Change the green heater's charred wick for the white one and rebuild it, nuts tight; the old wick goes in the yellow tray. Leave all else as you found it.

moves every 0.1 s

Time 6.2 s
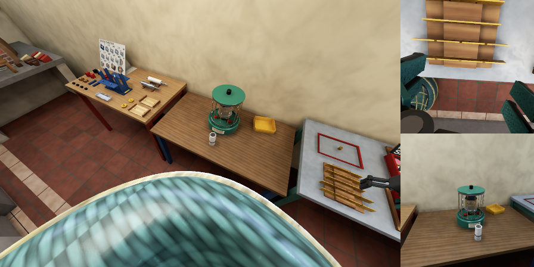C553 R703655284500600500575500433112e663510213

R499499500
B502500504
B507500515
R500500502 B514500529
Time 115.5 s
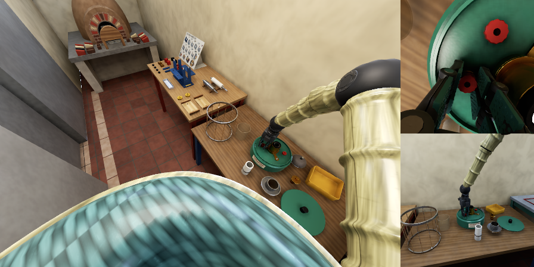C553 R618696378500600500573500431023e599539314

R499499500500455500500
R499499500500445500500
R499499501500444500500
R499499501500444500500
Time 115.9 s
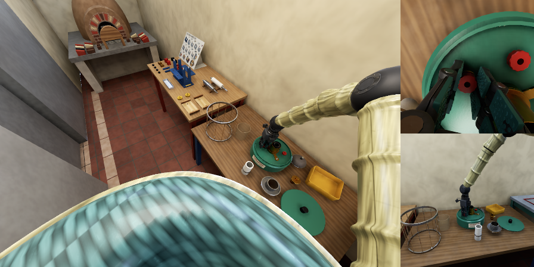C553 R618696378500600500600500500023e609541309

R499499501501444501500
R499499501501443501500
R499499501500443501500e528511484
R499499501500444501500
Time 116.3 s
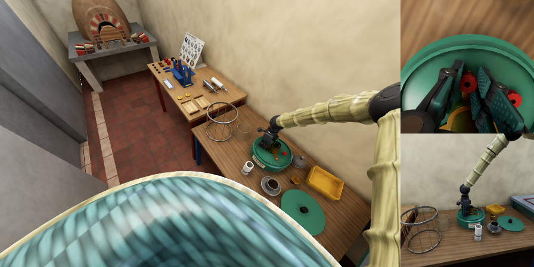C553 R618696378501600500565500576023e619545304

R499499501500445501500
R499499501500444501500e526516484
R499499501500444501500
R499498501500445501500
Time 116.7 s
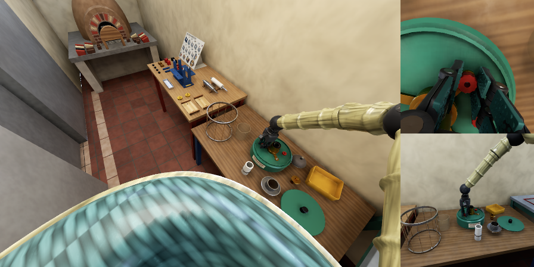C553 R618697378501600500486500599023e629551298

R499498501500446501500
R498498501499446501500
R499498501499447501500e516517488
R498498501500447501500
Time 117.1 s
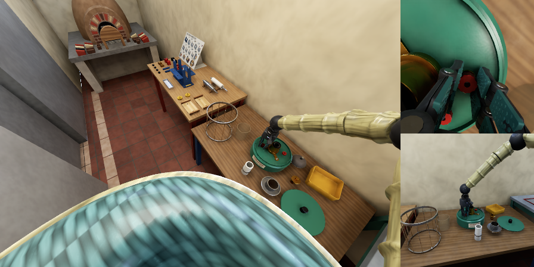C553 R618696378501600500418501557023e636556293

R498498501500448501500e517520486
R498498502500464501500e517522485
R499498502500485501500
hold
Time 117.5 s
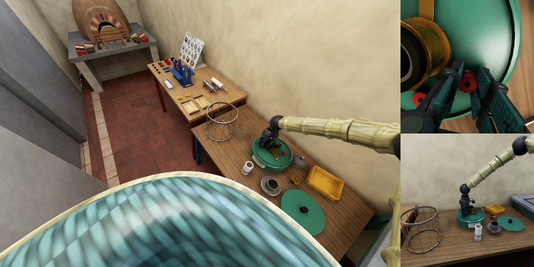C553 R618696378501600500400501508023e641563289

hold
R499498500500523501510e494491506
R499498499500545501500
R498498498500552500500
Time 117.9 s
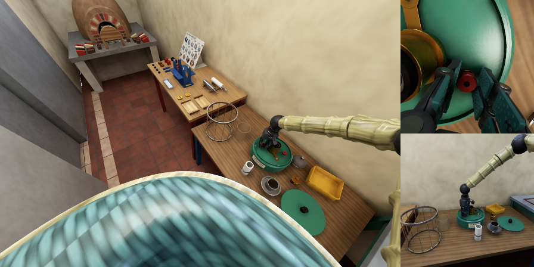C553 R618696378500600500408500539034e639559290

R496499497500552500500
R495500498500551500500e490489508
R498500500500553500500e489490509
R498501501500555500500
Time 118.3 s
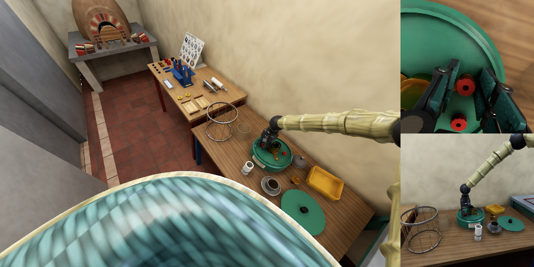C553 R617696377500600500463500593033e634554294

R499500503500555500500
R500499504500554500500
R501499503499556500500
R502500503499558500500e481491512
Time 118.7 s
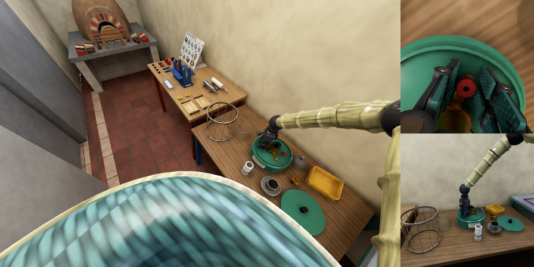C553 R617696378500600500545500589033e625548300

R502500503500557500500
R502500501500557500500
R503499501500557500500
R502499499500557500500
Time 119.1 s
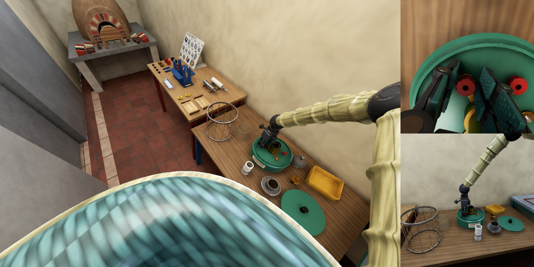C553 R618696379500600500597500523033e617544306

R501500496499558499500
R501500494499557499500e476490511
R499500496500557500500e477492510
R500500499500548500500
